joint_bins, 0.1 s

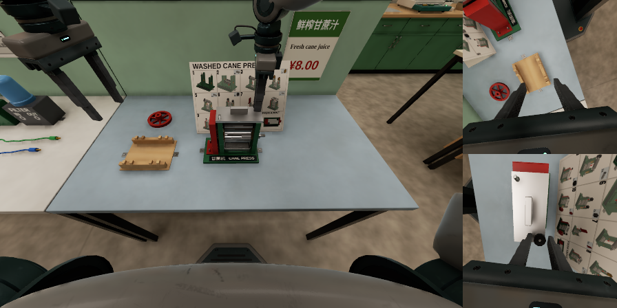R joints 133 15 -133 97 132 -63 150, 597 -90 1058, 1 -1 -100, 100 -9 1, 37. L joints 136 58 -114 116 118 -94 129, 479 332 1130, 0 0 -100, -97 26 0, 69. Torso joints 662. Base. Head 0 52. Camera 130 2 1379, 61 0 -80, 0 -100 0

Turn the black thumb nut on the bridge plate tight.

126 130 131 128 126 126 117 86 128 128 128 128 128 128 128 138 128 128 128 128 128 128
